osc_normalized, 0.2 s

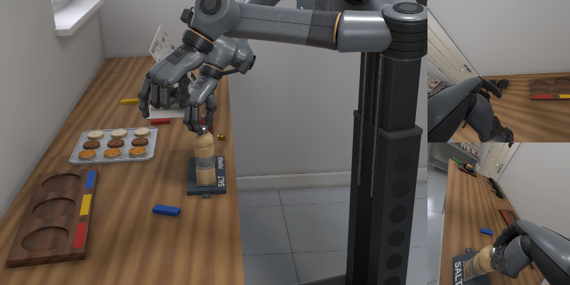R 459 17 1033, -1 0 -100, 87 50 -1, 16, tips 16 30 123, 25 64 125, 6 61 123, -14 42 57. L 600 337 1222, 7 -19 -98, -91 -42 1, 46, tips 17 -4 124, 27 -88 125, 6 -44 75, -13 -40 66. Base. Camera 751 1391 1610, -21 -89 -41, -97 25 -6

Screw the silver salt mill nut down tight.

[-0.005, -0.001, 0.001, 0.002, -0.003, -0.626, 0.98, 0.001, -0.004, 0.006, 0.000, 0.000, 0.000, 0.000, 0.007, 0.003, 0.000, 0.000, 0.000, 0.000, 0.000, 0.000, 0.000, 0.000, 0.000, 0.05, 0.000, 0.000, 0.000, 0.000, 0.000, 0.000, 0.000, 0.000, 0.000, 0.000, 0.000, 0.000, 0.000, 0.000, 0.000]
